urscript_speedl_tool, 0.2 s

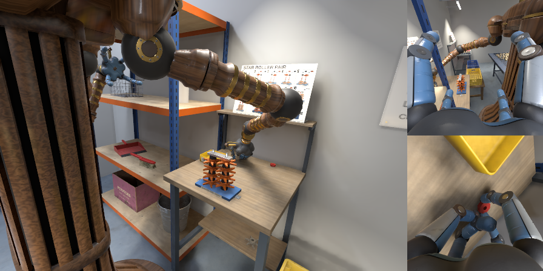R 253 487 1134, -5 89 46, 63 -33 70, 0, tips 0 22 146, 32 -1 179, -1 33 179, 28 1 109. L -408 -54 1000, 73 -5 -69, -53 -67 -52, 195, tips 0 110 179, 110 0 179, 0 -110 179, -110 0 179. Base. Camera 495, 1 28 96, 100 -4 0

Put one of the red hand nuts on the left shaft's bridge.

speedl(in_tool([0.006, 0.004, -0.025, 0.00, 0.00, 0.00]), a=5) # right
rq_move(255) # right
set_thumb([0.000, 0.000, 0.000]) # right
set_index([-0.001, 0.007, -0.003]) # right
set_middle([0.003, -0.007, -0.003]) # right
set_ring([0.000, 0.000, 0.000]) # right
speedl(in_tool([0.000, 0.000, 0.000, 0.00, 0.00, 0.00]), a=5) # left
rq_move(0) # left
set_thumb([0.000, 0.000, 0.000]) # left
set_index([0.000, 0.000, 0.000]) # left
set_middle([0.000, 0.000, 0.000]) # left
set_ring([0.000, 0.000, 0.000]) # left
set_base([0.000, 0.000, 0.00])
